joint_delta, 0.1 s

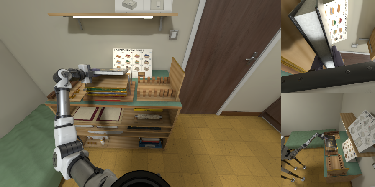R joints -63 65 38 77 -87 -68 117, 885 298 233, 85 -43 -31, 34 -2 94, 24. Torso joints 609. Base. Head 0 39. Camera 257 0 551, 78 0 -63, 0 -100 0

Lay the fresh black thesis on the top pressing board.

R502462489505487524548476 B500500500
